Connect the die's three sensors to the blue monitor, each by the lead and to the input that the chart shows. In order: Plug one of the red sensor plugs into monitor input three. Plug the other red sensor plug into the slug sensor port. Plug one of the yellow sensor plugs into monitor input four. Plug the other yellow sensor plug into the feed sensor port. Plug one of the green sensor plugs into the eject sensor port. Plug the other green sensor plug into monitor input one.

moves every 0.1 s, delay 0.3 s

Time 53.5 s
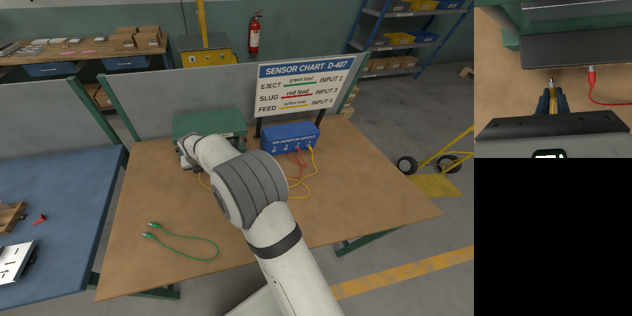C549 R455661371494597524598500522013e502557289 E561549

hold
hold
R500499501
R500499503
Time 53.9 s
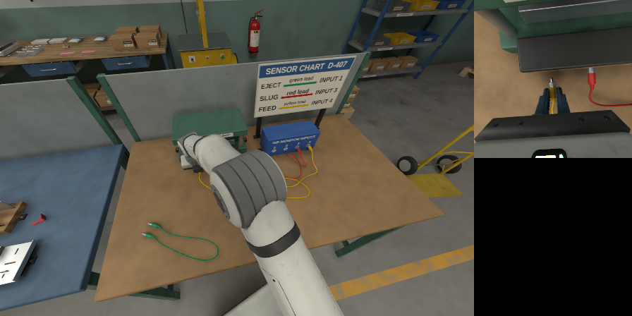C549 R455661372494597524598500522013e502557289 E561549

R500499504
R499499505
R499498505
R499499506
R499500506
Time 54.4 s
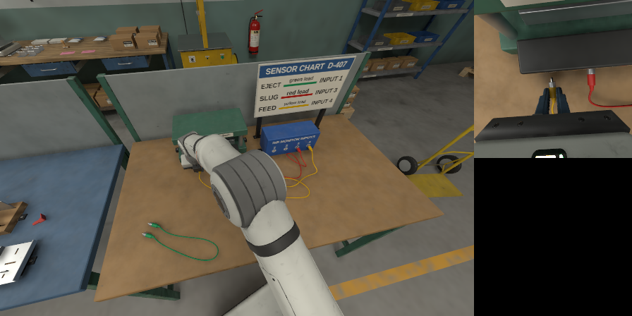C549 R455661373494597524598500522013e502558290 E561549

R499500506
R498500506
R498500507
R498500508
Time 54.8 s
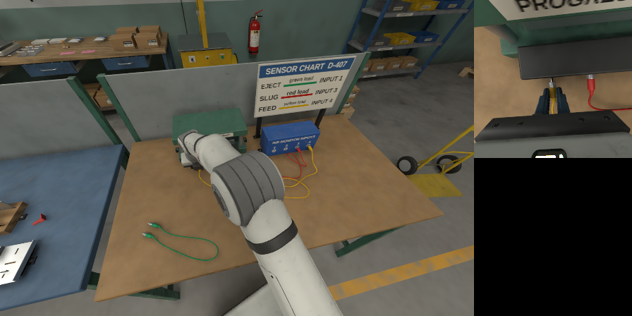C549 R455660375494597524598500522013e501560291 E561549

R497500509501499500500
R497500511
R497500512
R500501501500500500500
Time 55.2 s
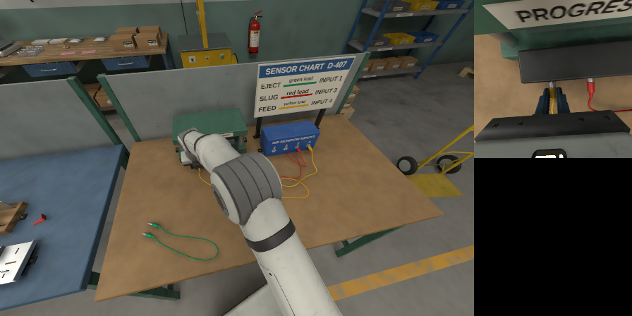C549 R454660377495597523598500522012e501562293 E561549

R499500501501500500500
hold
hold
hold
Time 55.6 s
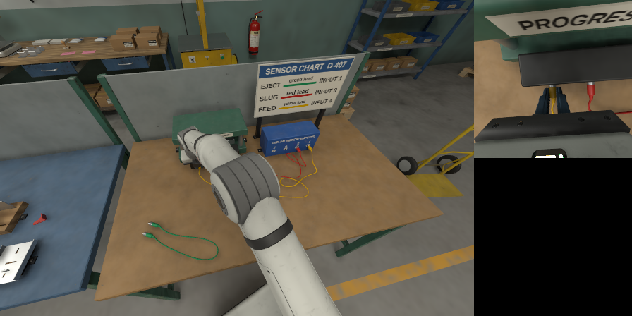C549 R454660377495597522597499522012e501562293 E561549

hold
R500500499501500501500
R500500498
hold
hold
